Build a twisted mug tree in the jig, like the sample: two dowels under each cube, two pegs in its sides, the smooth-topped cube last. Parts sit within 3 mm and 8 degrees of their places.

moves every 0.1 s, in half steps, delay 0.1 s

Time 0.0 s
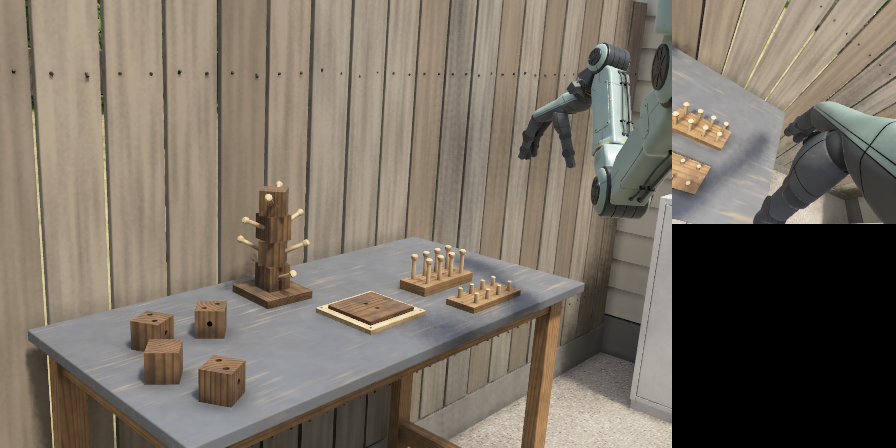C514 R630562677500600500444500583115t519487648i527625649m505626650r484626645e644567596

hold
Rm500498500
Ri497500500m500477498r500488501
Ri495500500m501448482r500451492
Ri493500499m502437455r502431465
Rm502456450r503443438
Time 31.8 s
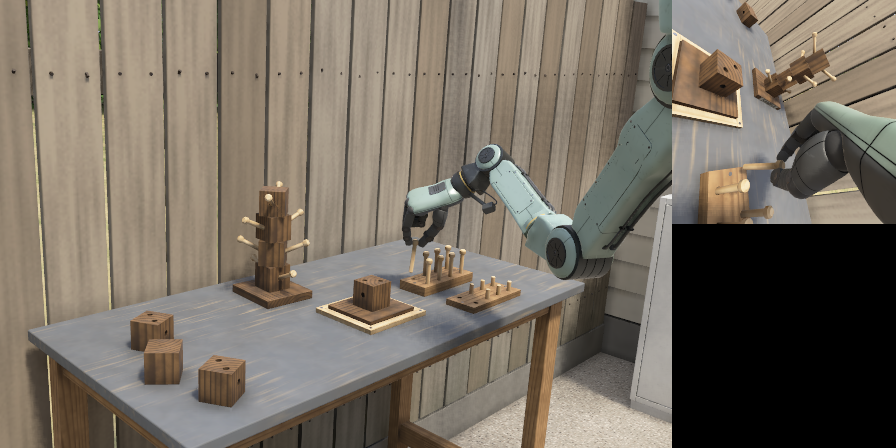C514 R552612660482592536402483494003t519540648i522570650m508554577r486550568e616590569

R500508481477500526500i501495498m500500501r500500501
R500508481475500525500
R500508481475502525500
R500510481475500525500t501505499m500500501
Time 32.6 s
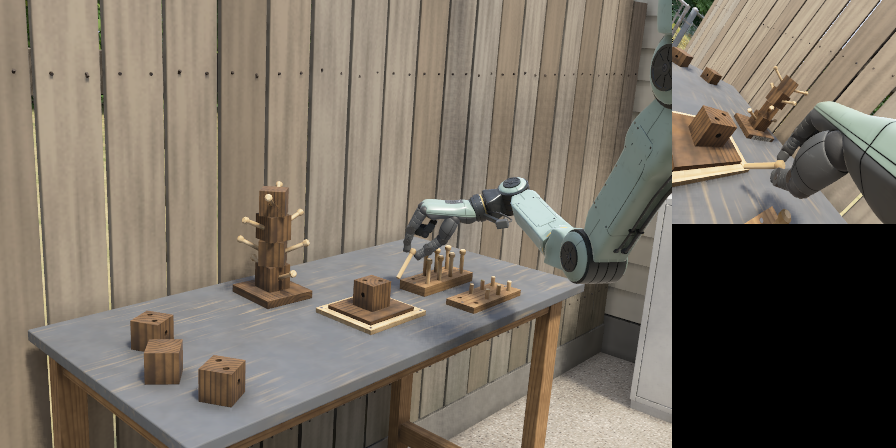C514 R550615651447585503416447507003t519540649i522570650m508554578r486551570e623592568

R498512480475500525500
R498514477476500523500
R492518471478500524500
R483522466479500522500
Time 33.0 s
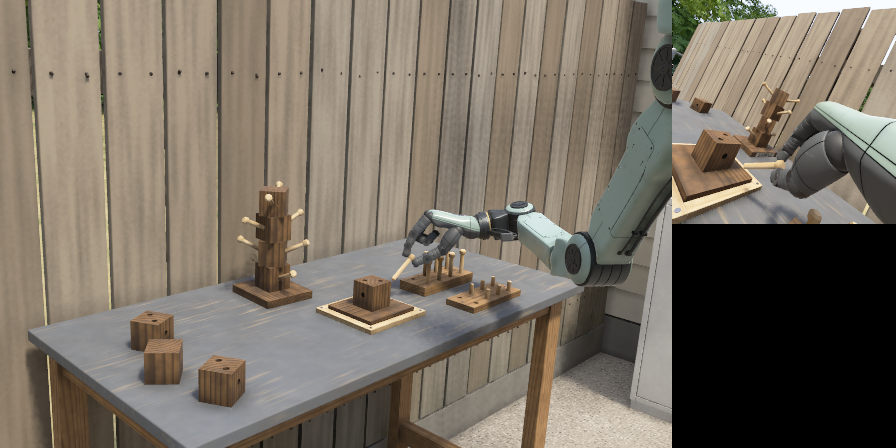C514 R549617645432573489427434518003t519540649i522570650m508554578r486551570e625593567

R476522466485500517500
R476518474493500507500
R486510484496500502500
hold
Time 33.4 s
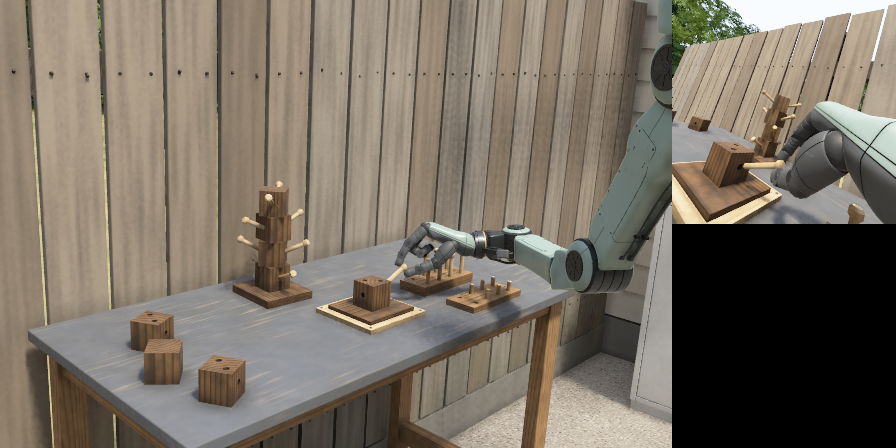C514 R544622638425564482434429525003t519540649i522570650m508554578r486551570e624595563

R500500500
hold
hold
R497500498501498498500
R495502497502496497500
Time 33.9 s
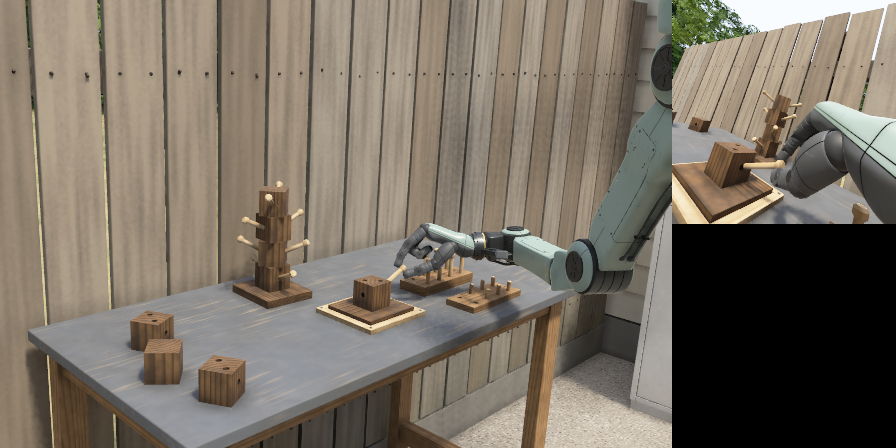C514 R544622638425564482434429525003t519540649i522570650m508554578r486551570e624595563

R494504494
R494504494
R494504494
R496502495
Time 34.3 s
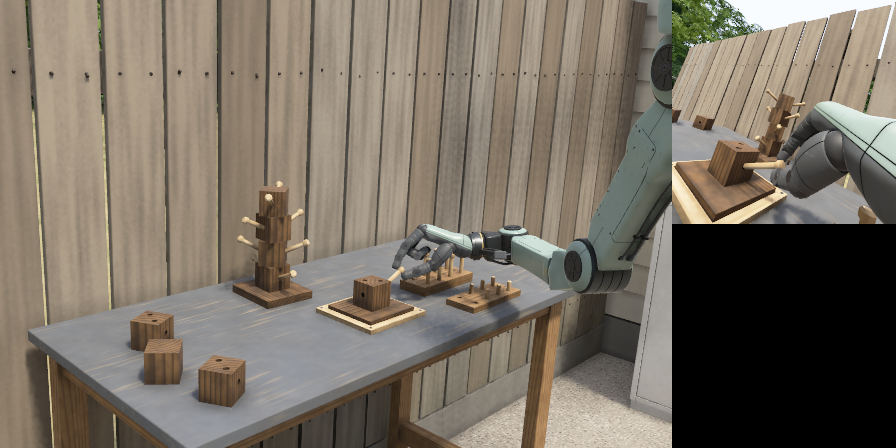C514 R543622637426565481432430524003t519540649i522570650m508554578r486551570e623595563

R496502495
R496502495
R494504494
R494506494
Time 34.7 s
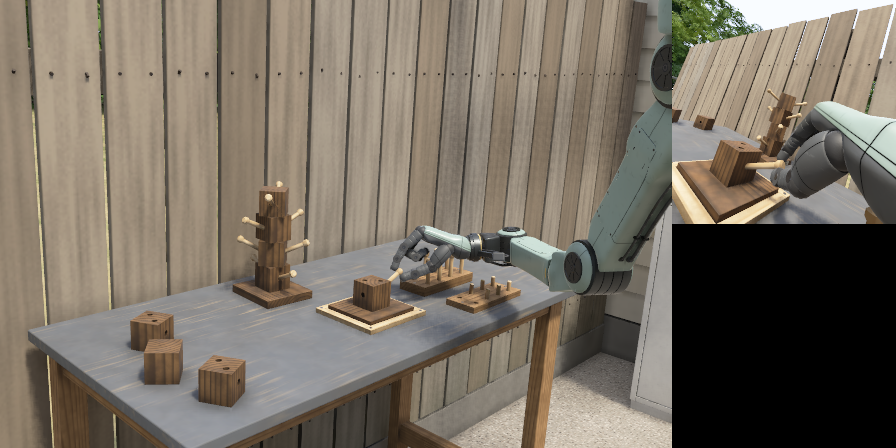C514 R542623636426565481432430524003t519540649i522570650m508554578r486551570e623595562

R494506494499502502500
R495506492498502503500
R495508492498500503500
R494508494498500503500
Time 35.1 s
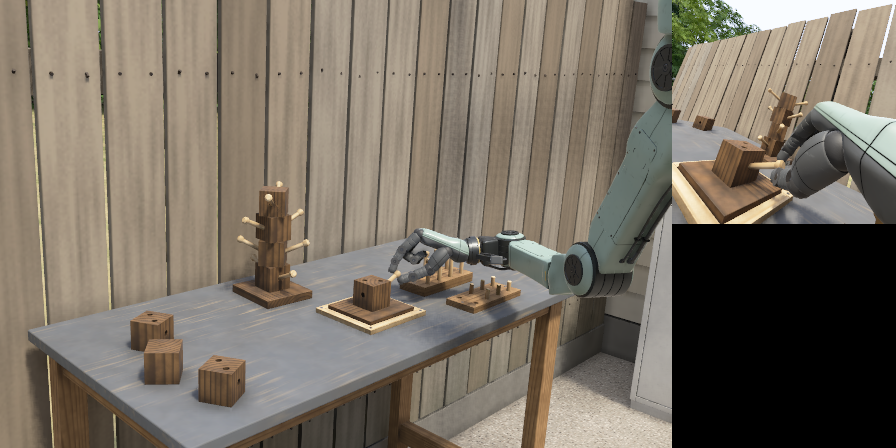C514 R541624635426564481433430524003t519540649i522570650m508554578r486551570e623596560

hold
R499502497t502506498i500496499
hold
hold
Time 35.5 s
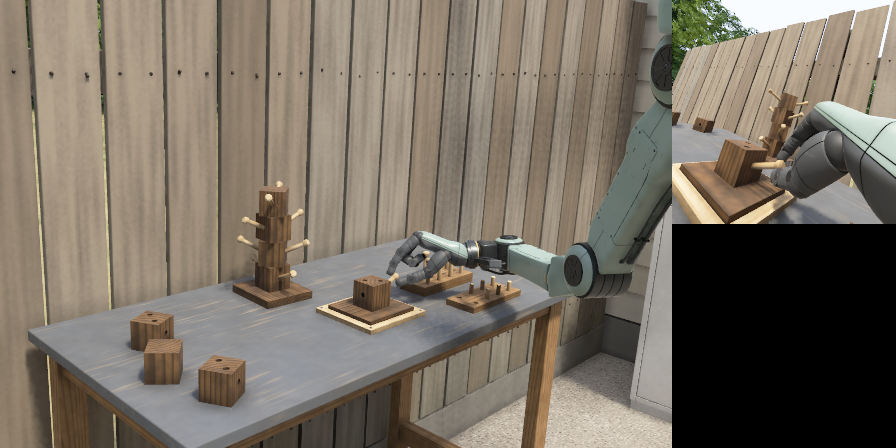C514 R540625634424562481435429525003t520540649i522571650m508554578r486551570e623596560

R502500501t501503499i501496499
R502502501t500501500i500499500
Rt499500500i500500499
Rt500499500i500501500
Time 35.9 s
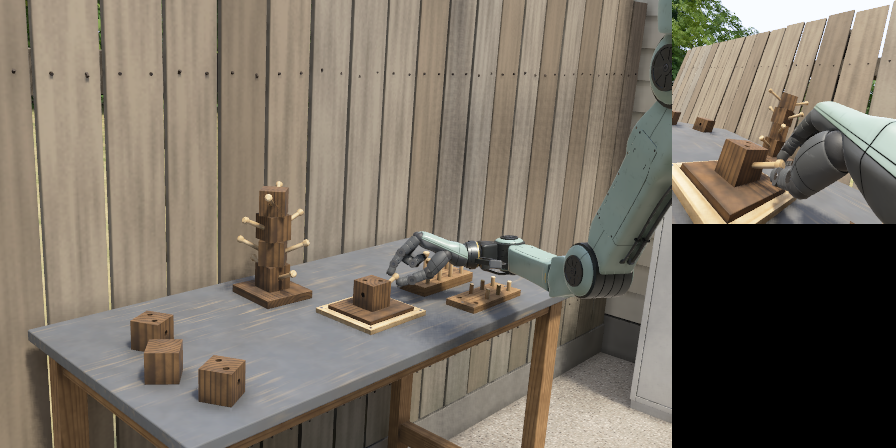C514 R540626634424562481435429525004t520540648i521571650m508554578r486551570e623596560

Rt500499500
Rt500499500i500501500
Rt500497500i499503500
Rt500495500i499506500m500500502r500499503
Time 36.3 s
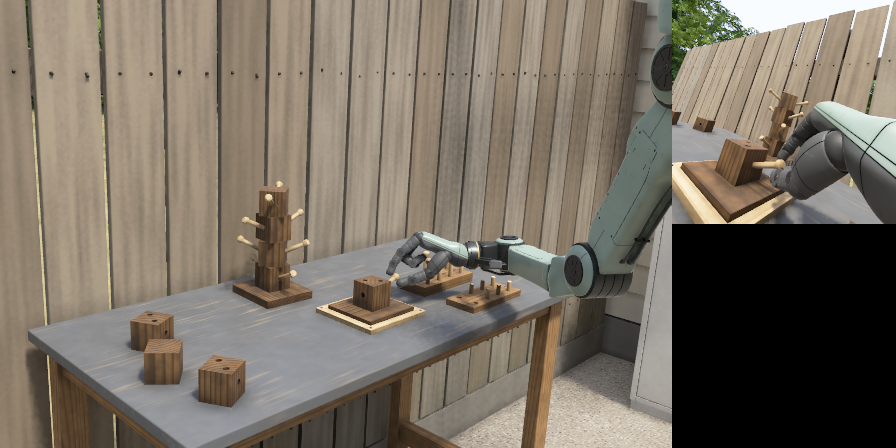C514 R540626634424562481435429525006t520539648i521573650m508554578r486551570e623596560

Rm500501504r500499506
Rm500499507r500499506
R502498501m499500505r500499505
R515488507r500499504
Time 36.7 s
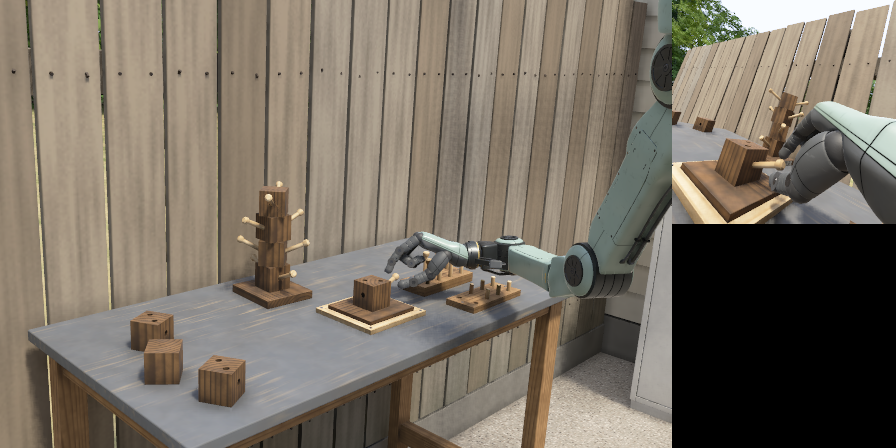C514 R540626634424562481435429525013t520534648i520579650m509554583r486549575e623596560

R529476513502500497500m500500503
R539466524510500487500
R538460533519500481500m500500502
R528466534524500477500m500500502
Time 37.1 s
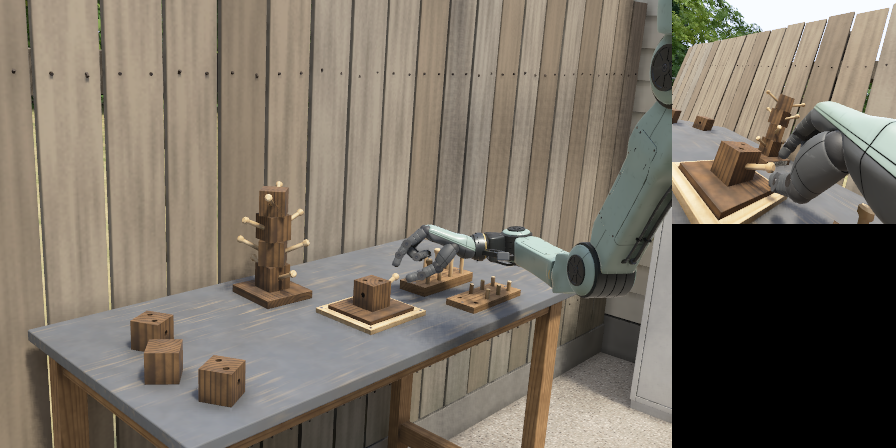C514 R546621637427566483432431523013t520534648i521579650m508553587r486548579e625596561

R519474530523500474500
R514478530523500474500
R512478531525500475500m500499501
R510480530525500475500
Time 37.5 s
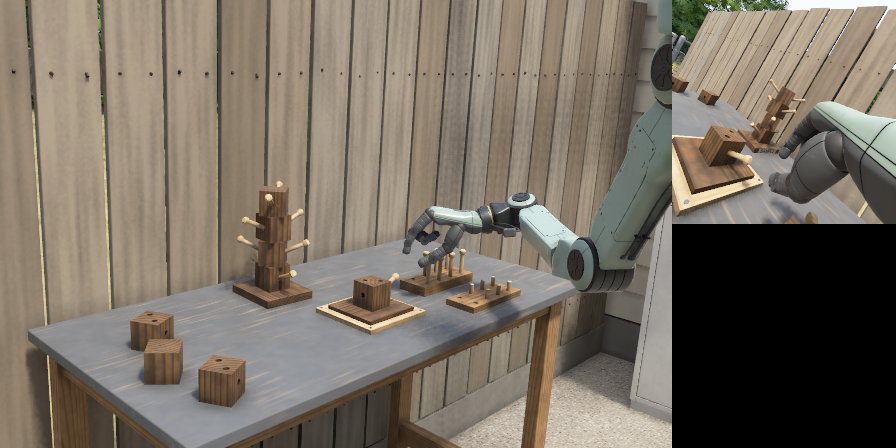C514 R552615645441581496420442512013t520534648i521579650m508553589r486548579e625594564

R510480530526500474500
R513482529526500474500
R513486529523502474500
R509490531523502474500
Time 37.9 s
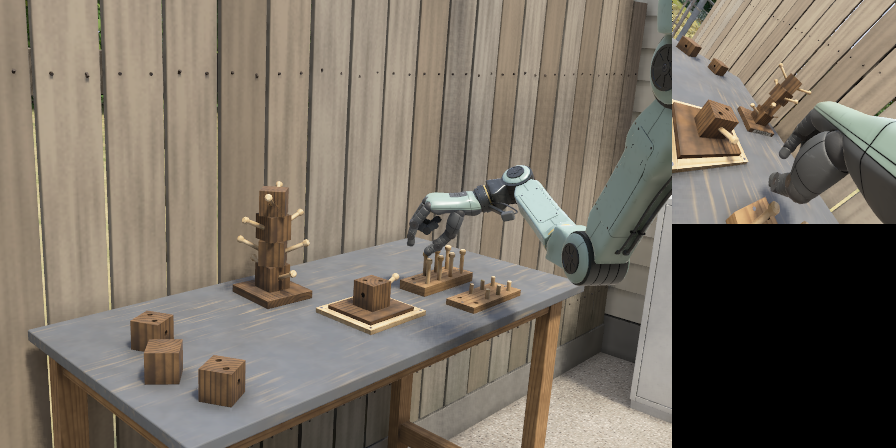C514 R555612652458590513410457502013t520534648i521579650m508552590r486548579e623592567

R509492534525500475500
R508498536525498475500
R506502539526498474500
R509508543526500474500
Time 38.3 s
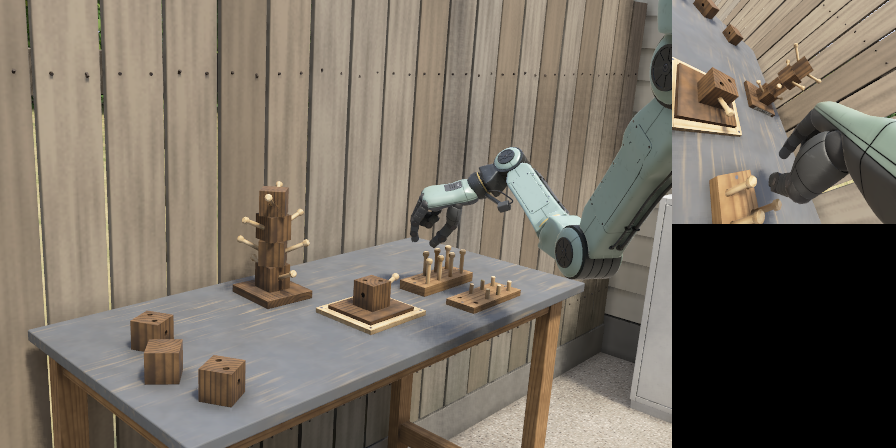C514 R558610660476592530403476496013t520534648i521579650m508552590r486548579e621590570

R509518543525500475500
R505532538523500479500
R504542531518500483500
R503544518511500490500
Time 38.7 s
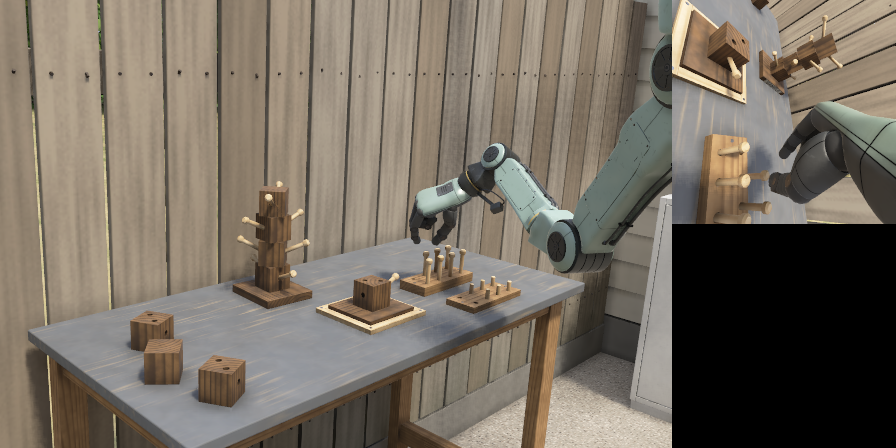C514 R560614671493588546400495493013t520534648i521579650m508552590r486548579e617588572

R500538504
R499522497
hold
hold
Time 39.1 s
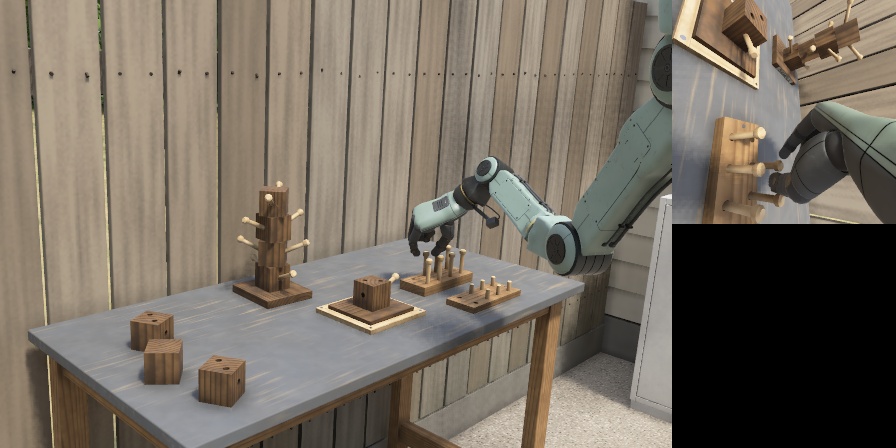C514 R561622673496586550400500493013t520534648i521579650m508552590r486548579e617589571

hold
R500502500t500501501i500497500
R500504500t500504500i501494500
Rt500505500i501494500
Rt500505500i501494500
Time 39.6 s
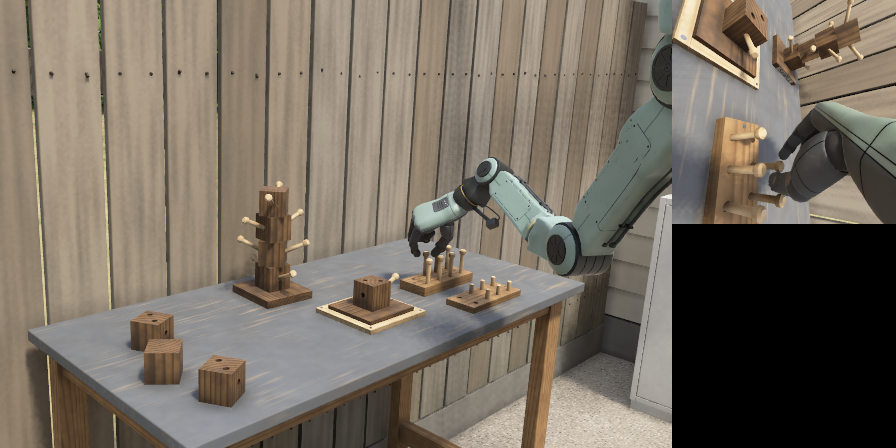C514 R561622673496586550400500493010t520535649i521576650m508552590r486548579e617589571

Rt499504500i500494500
Rt499504500i500494500
Rt500503499i500496499
Rt501508498i501493497m500500497r500500498
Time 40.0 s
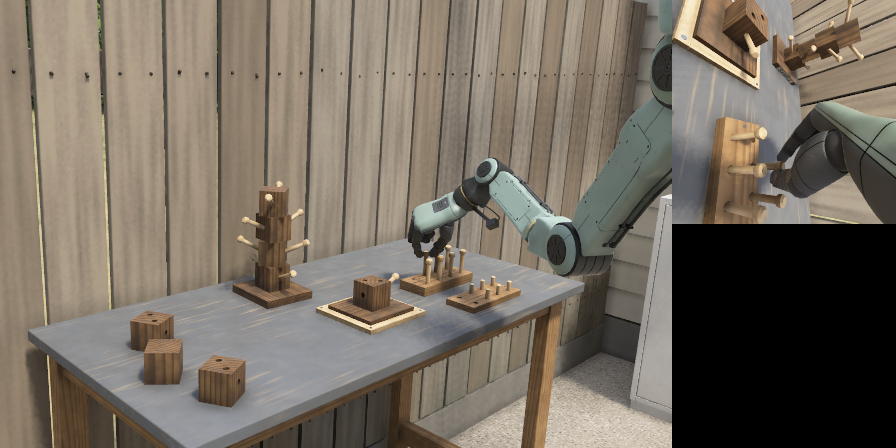C514 R561622673496586550400500493003t519539649i521570651m508552590r486548579e617589571

Rt502513496i502489495m500499496r500500496
Rt502513496i502488496m500500496
R500496500m500500496r500500497
R500478500t502510497i502490497m500500496r500500497
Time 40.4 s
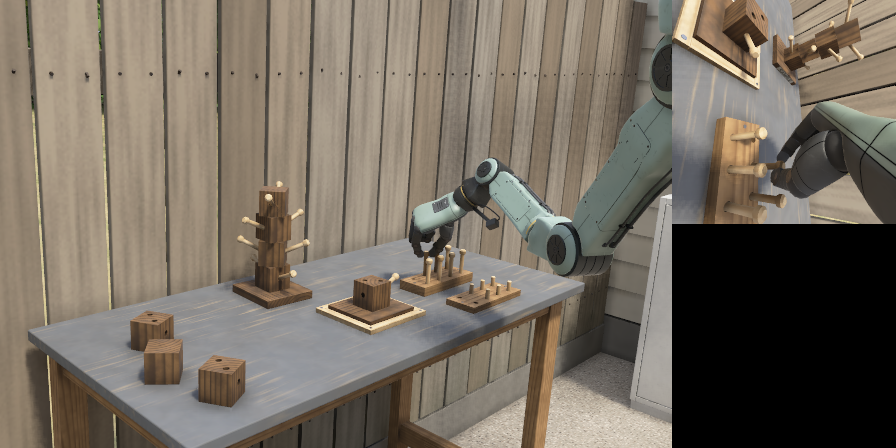C514 R561622673496586550400500493001t519540649i521569650m508552586r486548576e617589571

R498460496t501509498i501491497m500500496r500500497
R477456476508502495500t501508498m500500496r500501497
R451462453515504491500t501507498i501492498m500500496r500501497
R431478433521506485500i501493498m500500496r500501497
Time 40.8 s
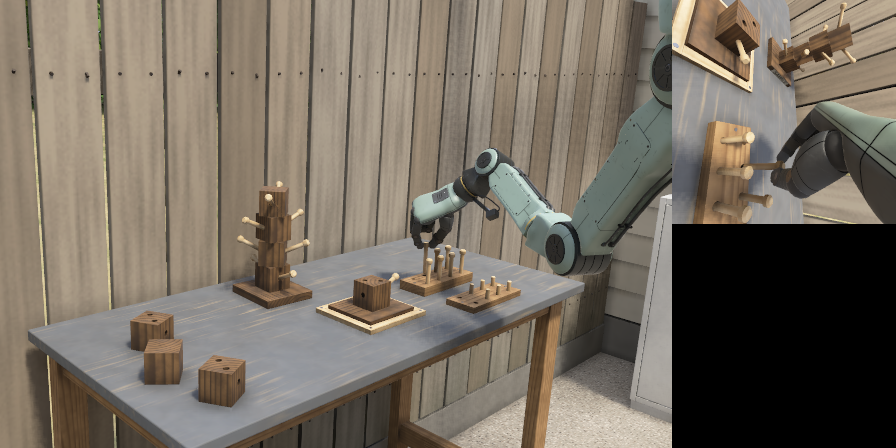C514 R559616671498585552400501493002t519540649i521569650m508552581r486549572e616589570

R420492424525508483500m500501498
R419504419527508484500t502507498i501494498r500502498
R419510419528508485500r500501499
R420512420527506484500r500501500
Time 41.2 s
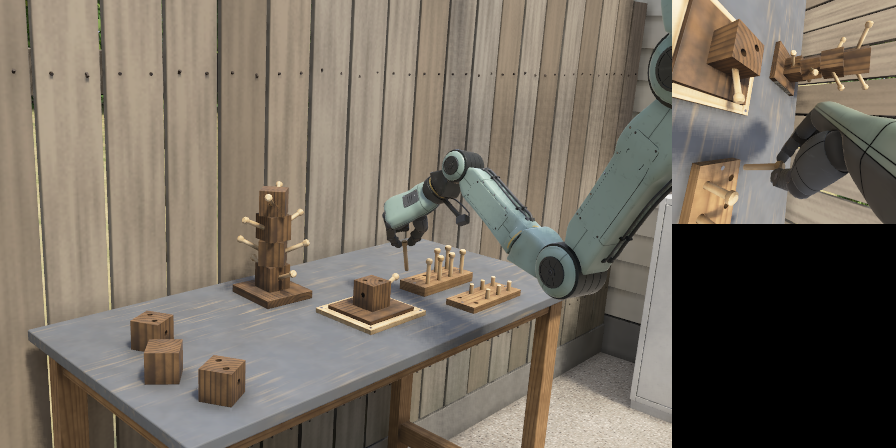C514 R543613656511574566401514500003t519540649i521570650m508553577r486550569e609596555

R417512421527506484500
R416512422527508484500m500500501r500500501
R415514424527508484500
R417514425527506484500t501506499
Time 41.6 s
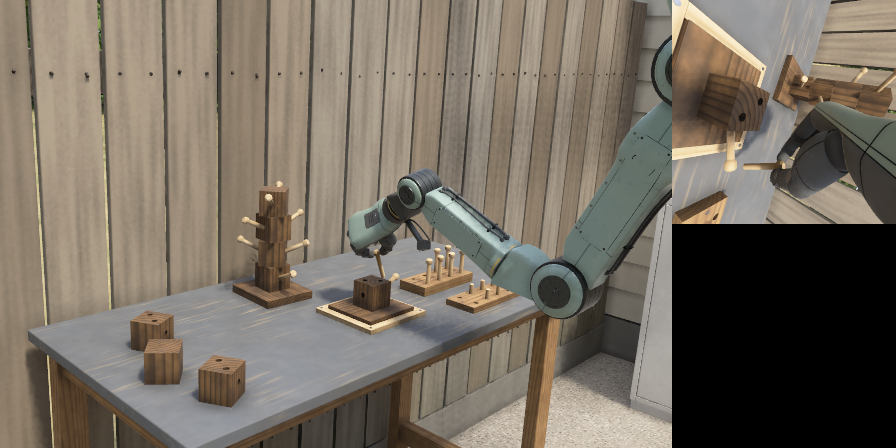C514 R525614639523557579404525510003t520540648i521570650m508553578r486551569e602598542

R420512424528506482500
R424512422528508482500
R428514418528508482500
R441514414529508480500
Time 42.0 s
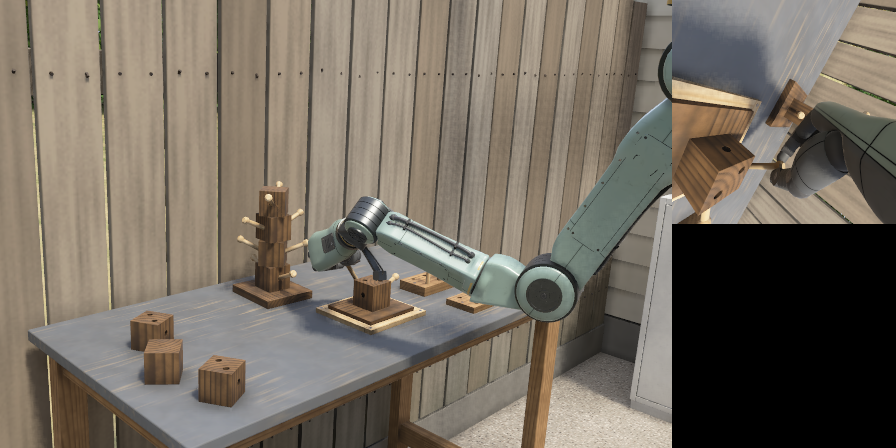C514 R508617622535536587409535522003t520539649i522570650m508553578r486551570e592596534

R458516415529510480500
R491518426529512480500
R520520442526510481500
R533522469517508487500
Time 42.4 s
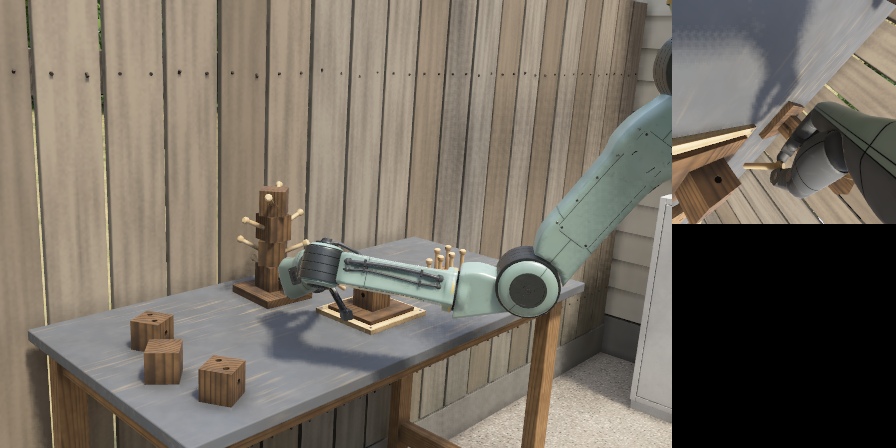C514 R499619604545510589417542538003t520540649i522570650m508553578r486551570e581592526

R536520494510504492500
R524512503503502495500
R508504503
hold
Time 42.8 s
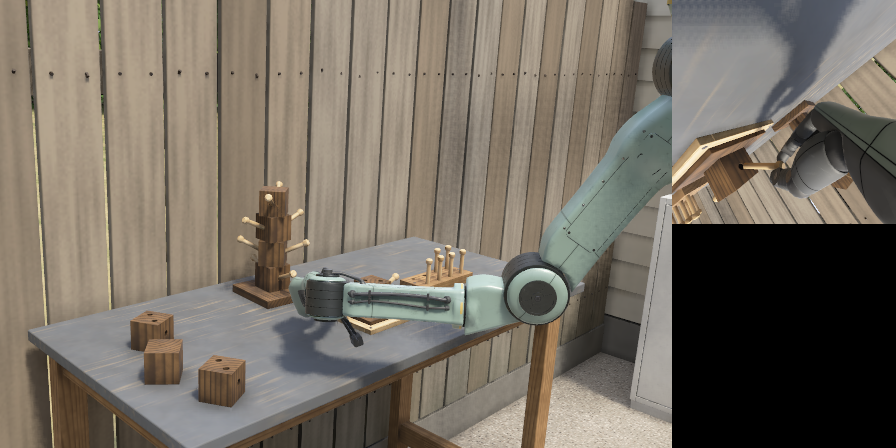C514 R506623600549498587422544544003t520540649i522570650m508553578r486551570e584594524

hold
hold
R502502504501502498500
R503504507503504495500
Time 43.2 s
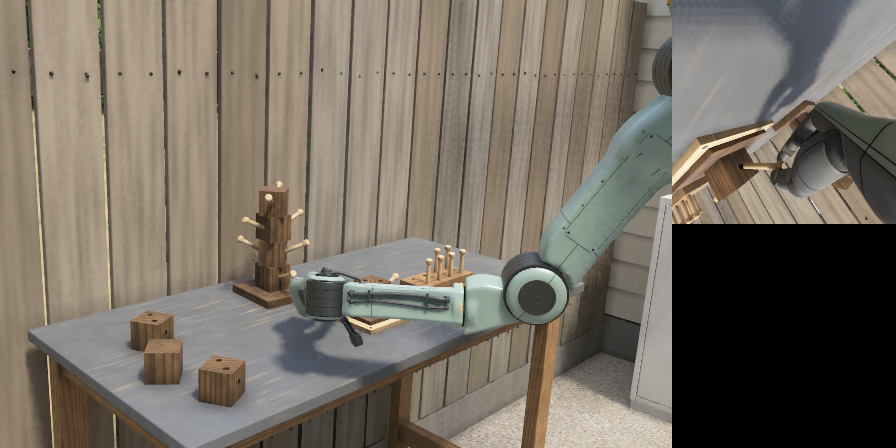C514 R506623600549498587422544545003t520540649i522570650m508553578r486551570e583593524

R503504507
R504504505
R507504504
R507502504
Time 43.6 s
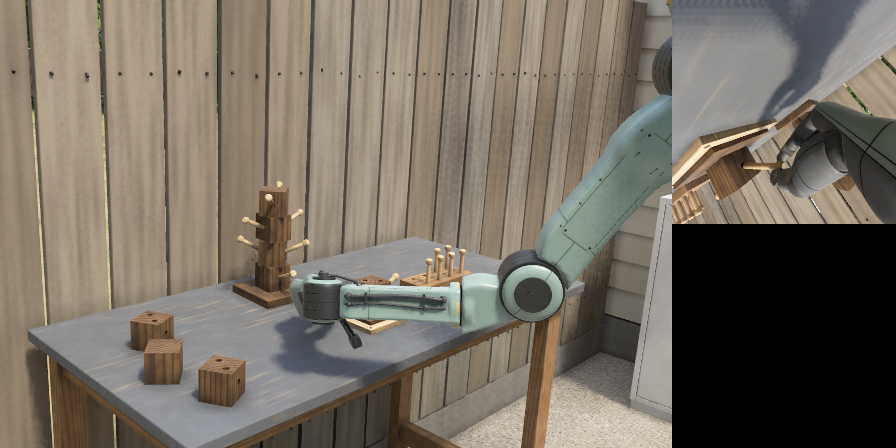C514 R506623601550496586424545547003t520540649i522570650m508553578r486551570e582593524

R506502506
R504504505
R504506505
R506506506
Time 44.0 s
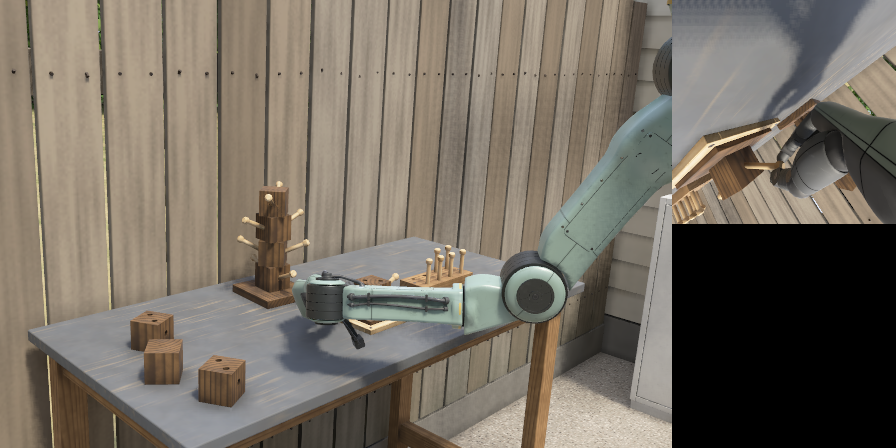C514 R508624602550496586424545546003t520540649i522570650m508553578r486551570e583593525

R507506507501500498500
R507506507
R506506506504500498500
R504506505
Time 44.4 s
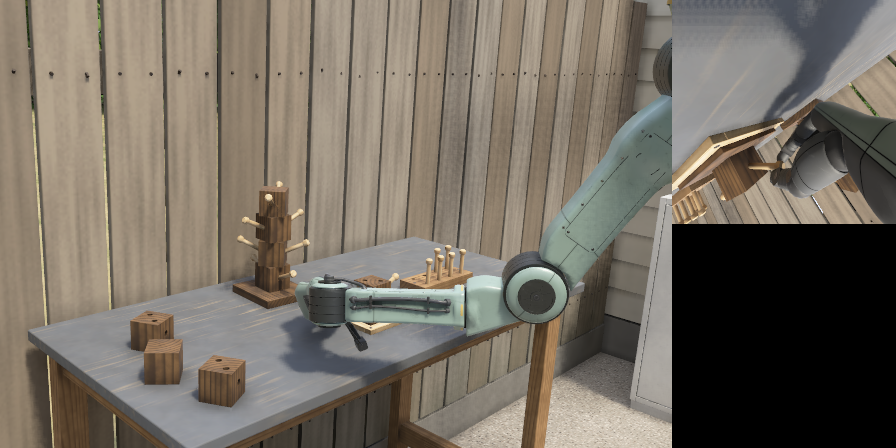C514 R509626604550495586424546547003t520540649i522570650m508553578r486551570e584594525

R502504504501500498500
hold
hold
hold
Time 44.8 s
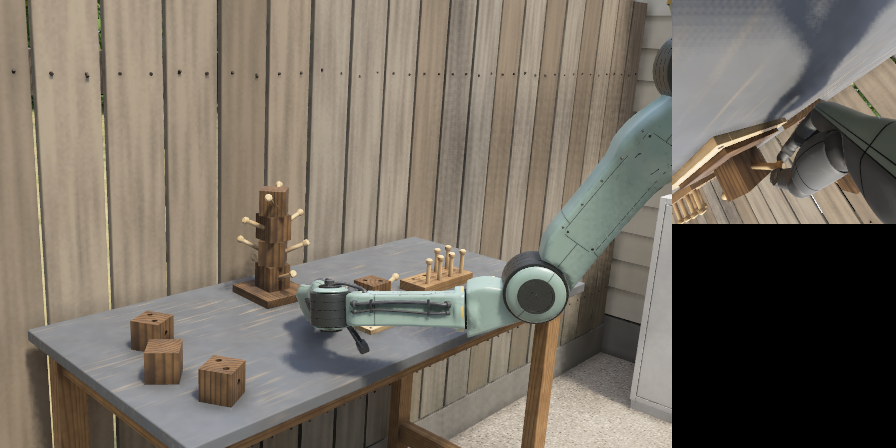C514 R510626605550493586425546547003t520540649i522570650m508553578r486551570e584594525

R501502498t501503499i501497499
Rt499500500i500499500
R500502500t500499500i500501500
hold
Rt501499500i500501500
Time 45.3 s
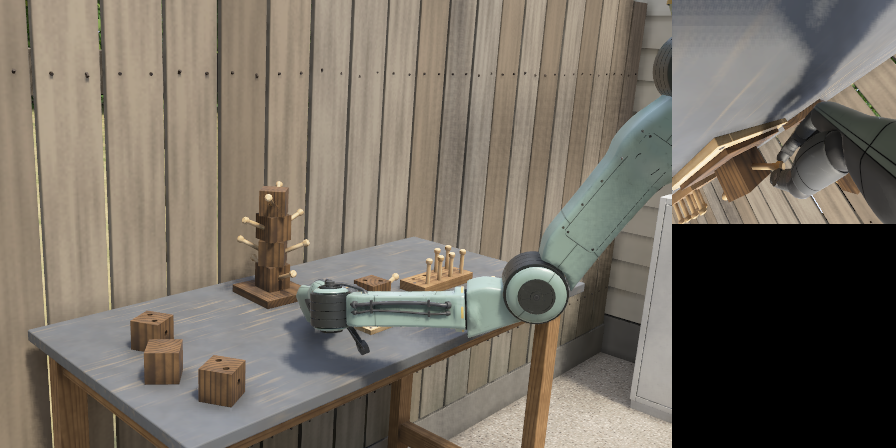C514 R510627604550493586425546547005t519538649i522571651m508553578r486551570e584594525

Rt500499500i499501500
Rt500495500i499505500
Rt500494500i499507500m500500502r500498505
Rt500497500r500499506
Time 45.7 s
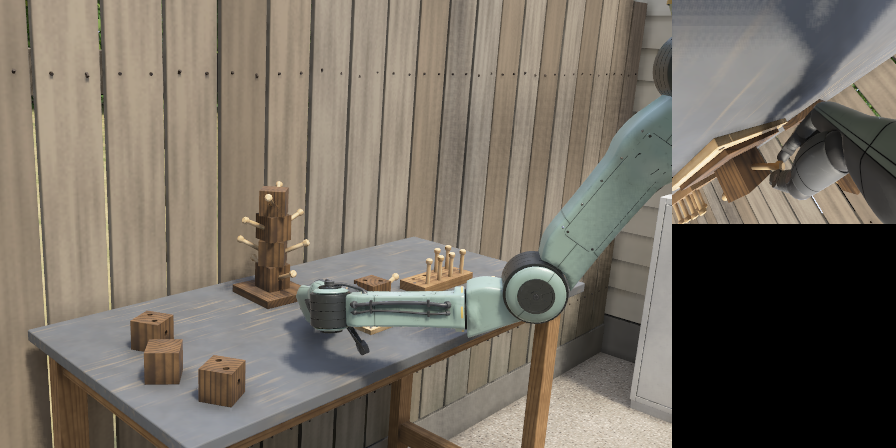C514 R510627605550493586425546547008t519536649i521573650m508553579r486551570e584593525

Rm499499509r500499507
R498498496t500503500i500498500m499499510r500499506
R487494483t500504500m500500503
R482490468497500501500m500501503
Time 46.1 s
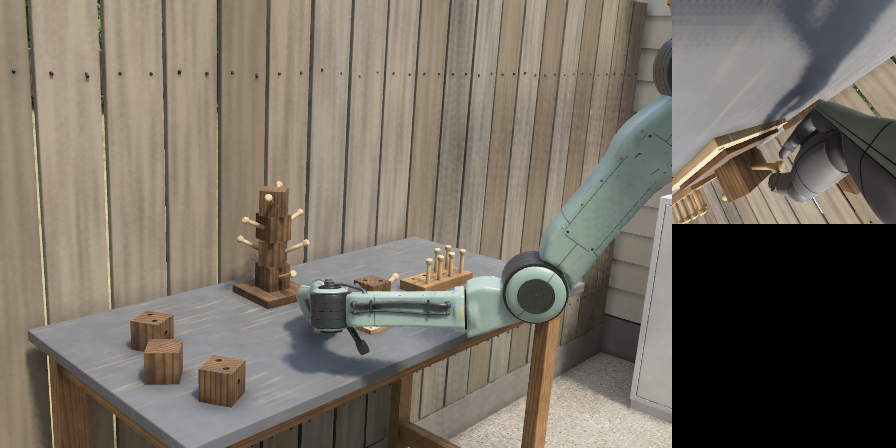C514 R510627604550493586425546547012t519534649i521578651m508552587r487549578e584593525

R493486458490496505500
R510486454483492508500
R524486461482490510500
R544490482481490512500
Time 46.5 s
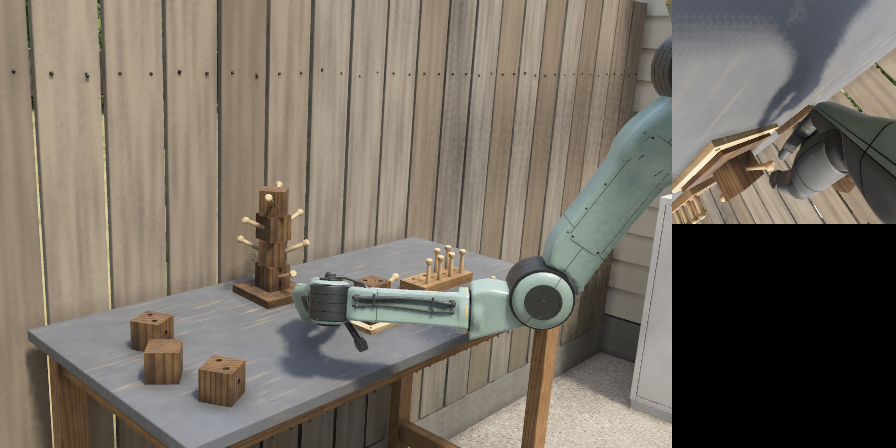C514 R508624596548501588422547541008t520537649i521576650m508553590r487548580e587596522

R558494501479492511500
R568494516478492510500
R575494528477492511500
R580492538475492513500
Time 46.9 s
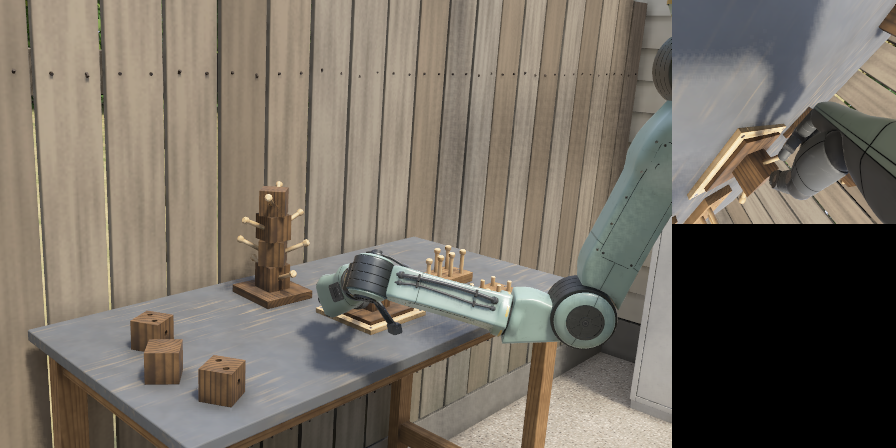C514 R519623595540520590415545527008t520537649i521576650m508553590r487548580e605603521

R581490548475492513500
R578490556473492514500
R570492558473492514500
R564494556475492513500
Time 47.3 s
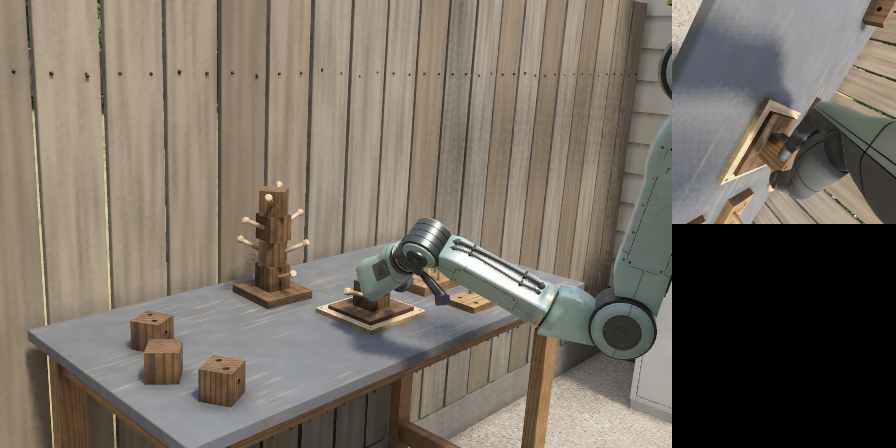C514 R537622604530542586409540512008t520537649i521576650m508553590r487548580e621606521

R561496554477492511500
R561496554478492512500
R562496552478494512500
R561496550477494511500
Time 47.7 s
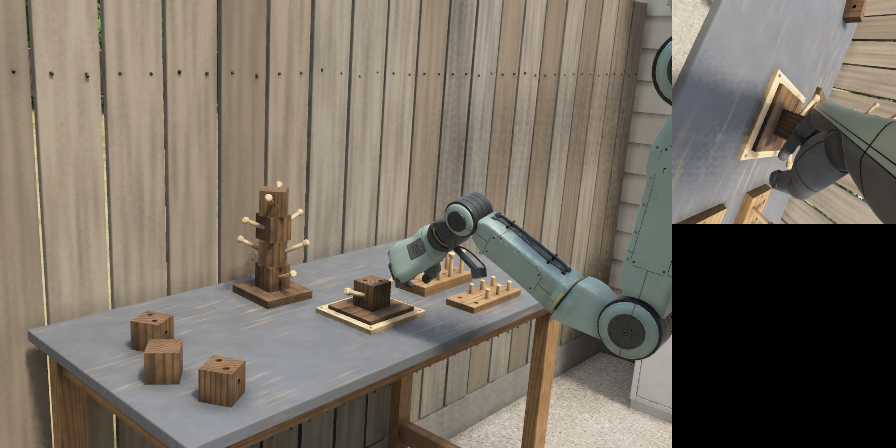C514 R550622616519559578405532499008t520537649i521576650m508553590r487548580e626606522

R561492550477494511500
R560490551478494512500
R561492554477492511500
R562494560475492510500
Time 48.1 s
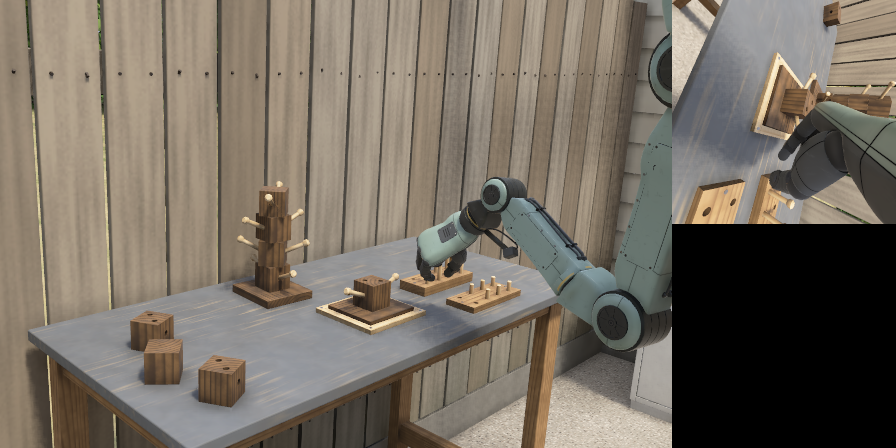C514 R564621627509573567403521489008t520537649i521576650m508553590r487548580e626606528

R566502569474492512500
R570512574470490514500
R565526566473492514500
R553540554479494511500
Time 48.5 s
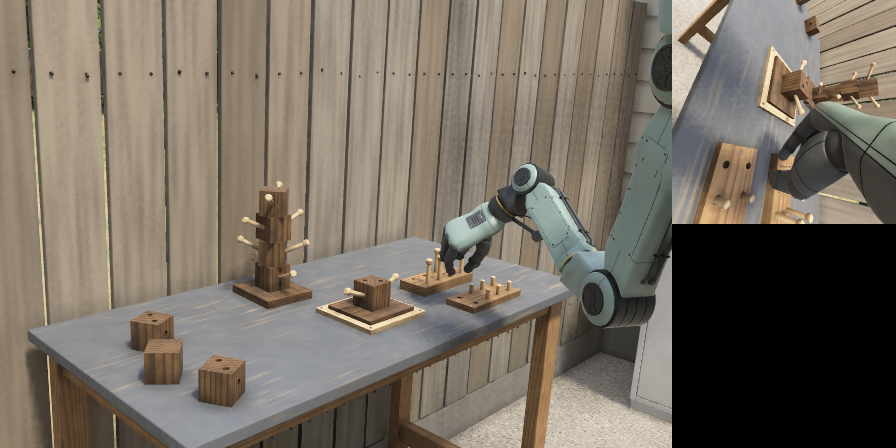C514 R578622641496586551403508479008t520537649i521576650m508553590r487548580e627602546

R532546532487496506500
R513542510
R500528500
R498512499
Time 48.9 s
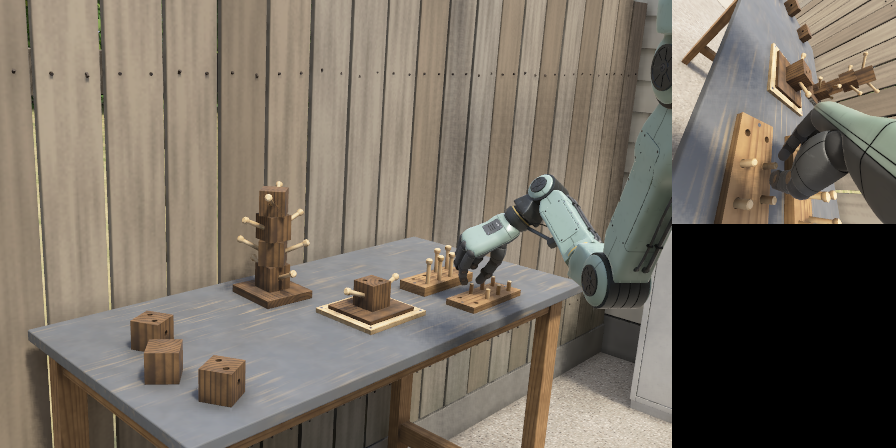C514 R586632648489591541403500475008t520537649i521576650m508553590r487548580e629599554

hold
hold
Rt500501500i500498500
R499500497t500504500i501495500
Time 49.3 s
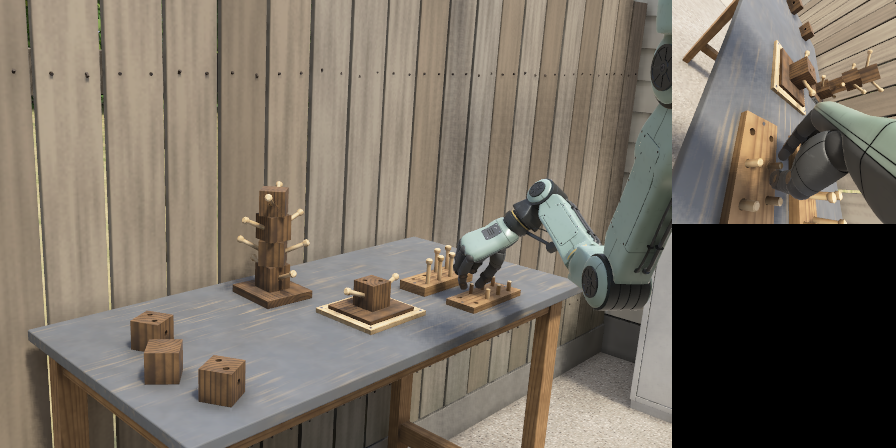C514 R586633648490591541403500475008t520537649i521576650m508553590r487548580e629599554

R499502497t500506500i501494500
Rt500506500i501494500
Rt500506500i501494500
Rt500506500i501494500
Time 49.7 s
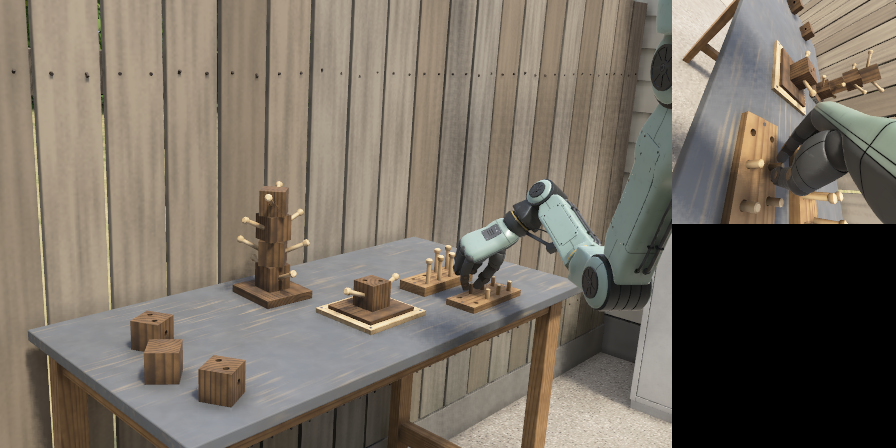C514 R585633648490591541403500475000t520542649i522570651m508553590r487548580e629599553

Rt500505498i500495498m500500499
Rt501509496i501490496m500500496r500500497
Rt502513495i502486494r500500496
Ri502487495m500500496
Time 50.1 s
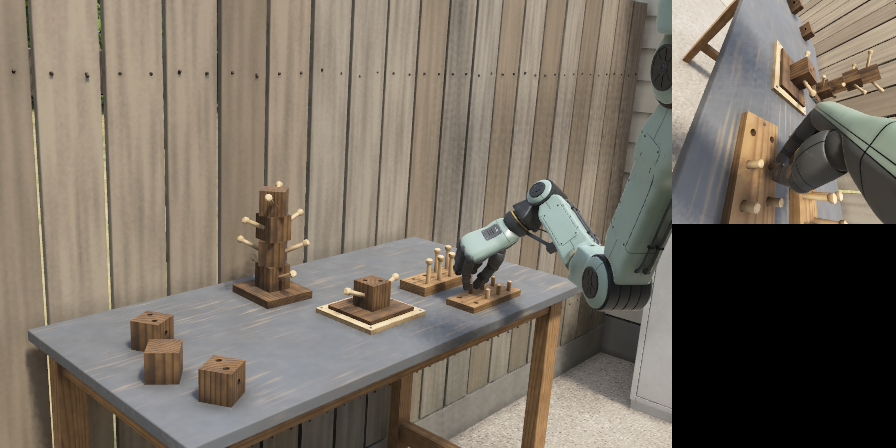C514 R585633648490591541403500475000t519544649i522568651m508553589r487548580e629599553

Rt502514496m500500496r500500497
R500496500t502512496i502489496m500500496r500500497
R498478499t502511497i502490497m500500496r500500497
R490458496499498502500t502509497i502491497m500500496r500501497
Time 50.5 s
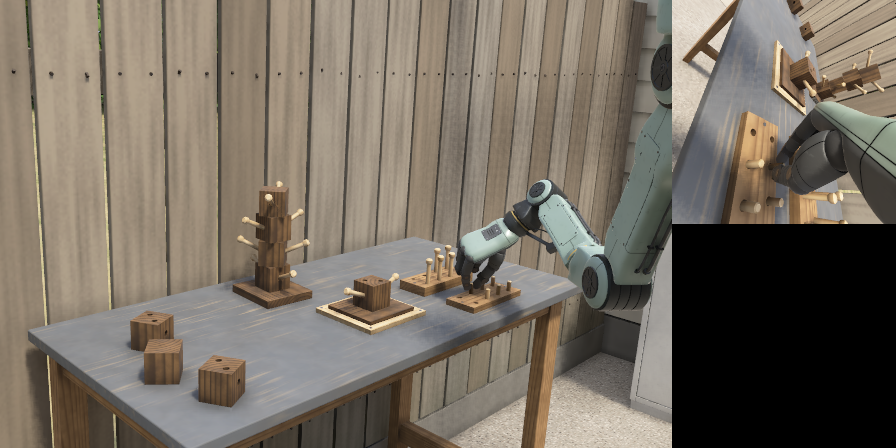C514 R585633648490591541403500475000t519544649i522567650m508553583r487549574e629599553

R463448484499494502500t501508498m500500496r500501497
R436446470499490502500t501507498i500492497m500500497r500501497
R418456461499488502500i500493498m500501497r500501497
R409466457499486502500r500501498
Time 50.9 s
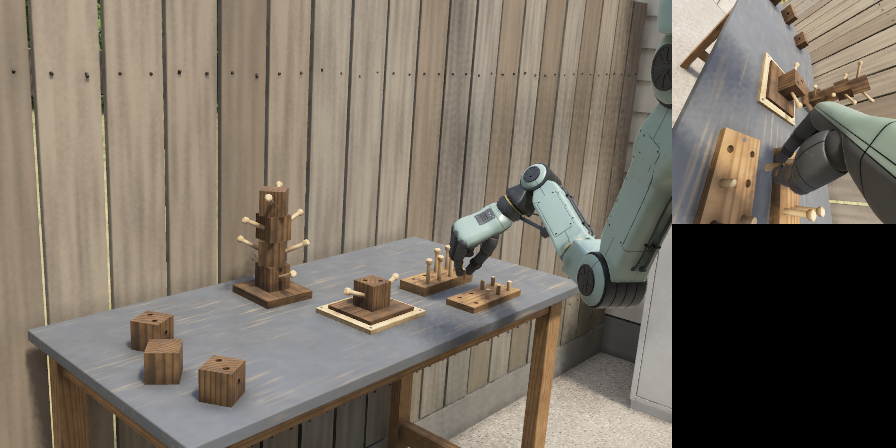C514 R578623644487591540404499471000t519544649i522567650m508553578r487550570e627599555

R405470455499484502500t502507498m501500500r500501499
R407472456498484503500m500500501r500501500
R406474458498484503500i501493498r500500501
R404476457498484503500
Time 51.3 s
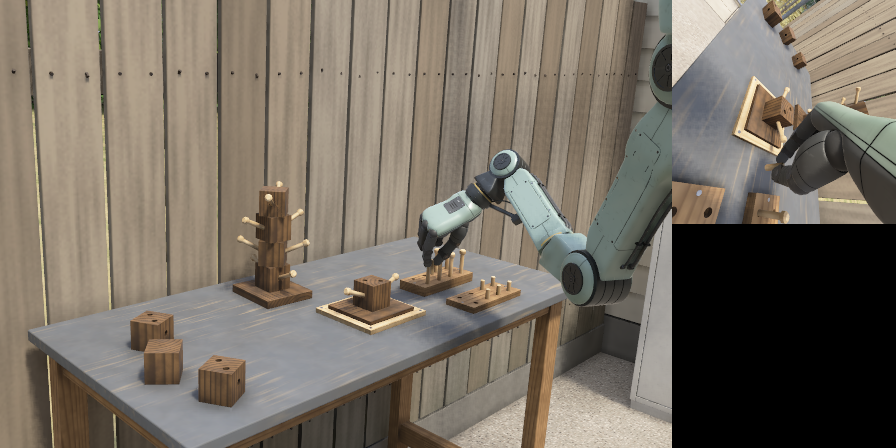C514 R557616635482591538408498461000t519544649i522568651m508554577r486551568e619598555

R405478455498484503500m500499501
R404478457498484503500
R406486458498486503500
R413500462498486503500
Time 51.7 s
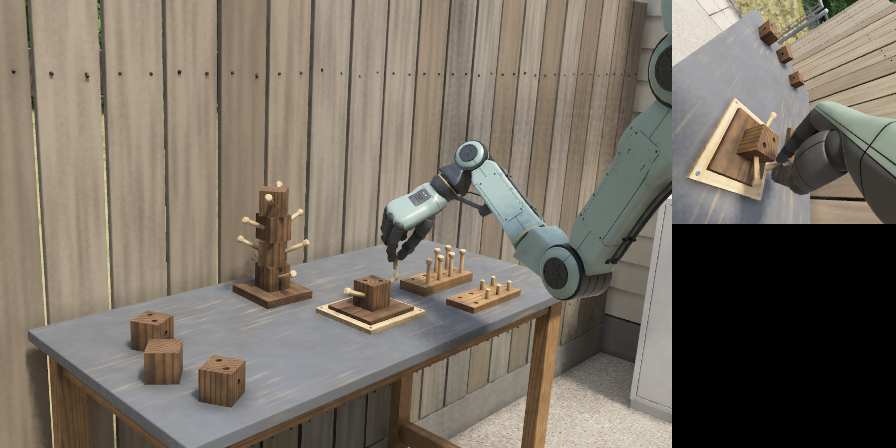C514 R535610625476591535414497450000t520544649i522568651m508553578r486551569e610595557

R440516475
R471528487499496502500
R490522496
R500508500501498503500
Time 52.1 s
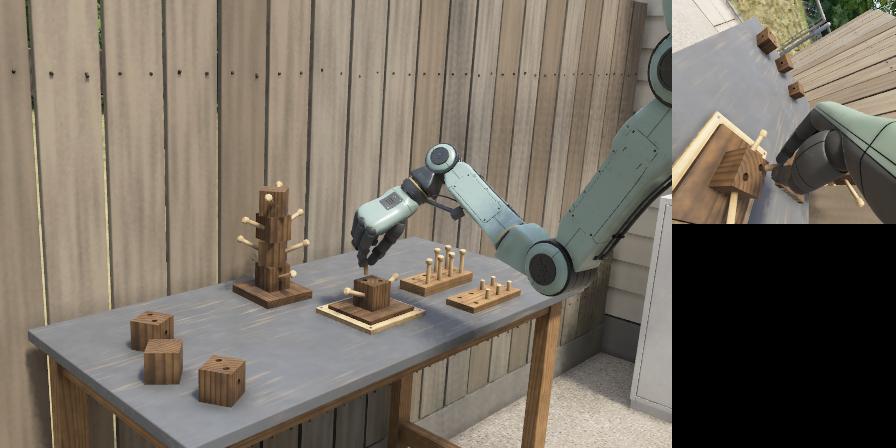C514 R521613619473591532417495444000t520544649i522568651m508553578r486551569e605594557

hold
hold
hold
R500502500
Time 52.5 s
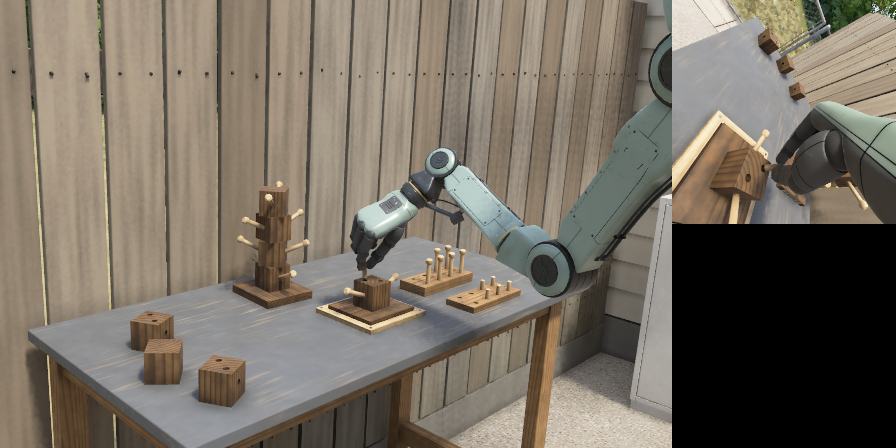C514 R521614619472591532418495443000t520544649i522567651m508553578r486551569e605594556

R500504500
R500506500
R501506498t500506499r500500501
R501506498
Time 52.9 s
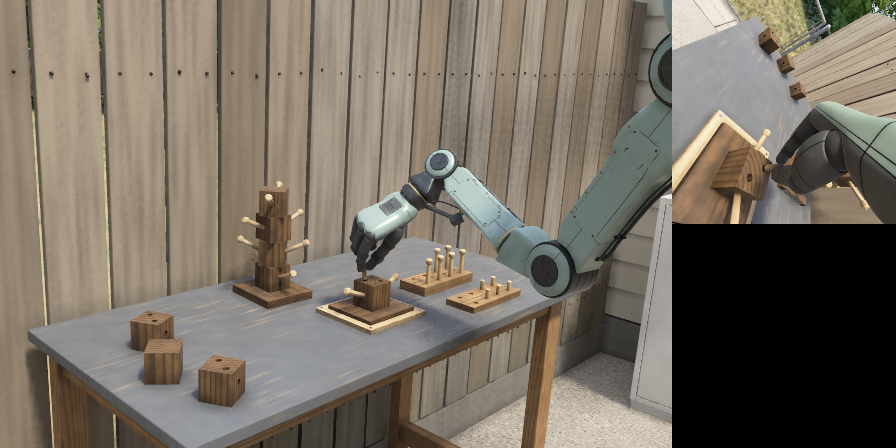C514 R521615619472591532418495443000t520544649i522567651m508553578r486551569e605594556

R500504500
R500506500
R500506500
R500506500
